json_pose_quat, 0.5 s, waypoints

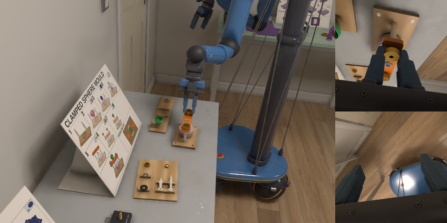R 442 -55 973, 28 13 -95, -20 -96 -19, 94. L 54 697 902, -16 36 -92, -91 -42 0, 24. Base. Camera -470 1726 1623, 44 -72 -54, -83 -55 6
{"right": {"position": [0.442, -0.055, 0.973], "rotation": [0.080, -0.981, 0.112, -0.134], "gripper": 0.094}, "left": {"position": [0.054, 0.697, 0.902], "rotation": [0.108, -0.827, 0.526, 0.167], "gripper": 0.024}, "base": [0.000, 0.000, 0.000]}

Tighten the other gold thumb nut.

{"right": {"position": [0.443, -0.054, 0.973]}, "left": {"position": [0.054, 0.697, 0.899], "rotation": [0.080, -0.834, 0.531, 0.127], "gripper": 0.039}}
